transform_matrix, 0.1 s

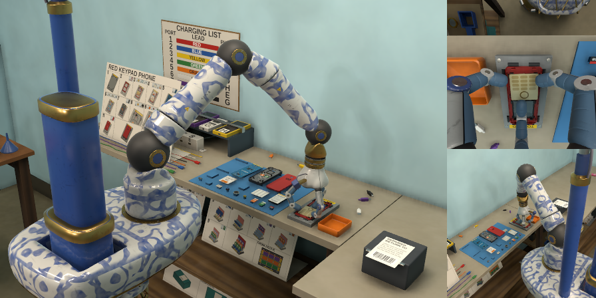R 464 -253 17, -8 0 -100, 50 87 -4, 47, tips 0 -31 133, 27 16 133, -27 16 133. Base. Camera -786 -1014 838, 69 61 -39, 66 -75 0
matrix: -0.863 0.499 -0.083 0.464 0.500 0.866 0.001 -0.253 0.073 -0.040 -0.997 0.017; gripper: 0.047; thumb: 0.000 -0.031 0.133; index: 0.027 0.016 0.133; middle: -0.027 0.016 0.133
base: 0.000 0.000 0.000

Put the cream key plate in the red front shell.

matrix: -0.863 0.498 -0.083 0.465 0.500 0.866 0.001 -0.253 0.073 -0.041 -0.997 0.019; middle: -0.027 0.016 0.132
